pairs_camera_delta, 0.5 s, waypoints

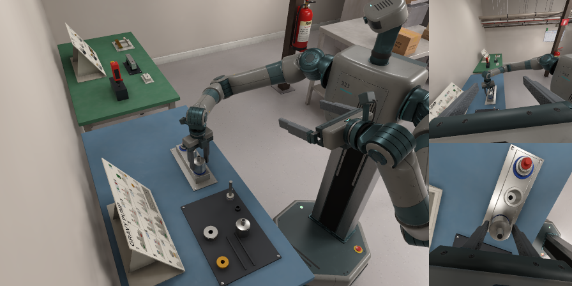R -68 90 1414, 1 76 65, 77 -42 48, 66. L 242 -78 853, -43 -32 85, 88 -38 30, 128. Base. Camera 1076, -1 -76 -65

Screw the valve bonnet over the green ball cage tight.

R: position x=+0 y=-1 z=+0 rotation rx=-0.4 ry=-52.1 rz=-45.0 | L: position x=+0 y=+0 z=+0 rotation rx=+0.0 ry=+0.0 rz=+0.1 | base forward=+0 left=+0 turn_left=+0.0
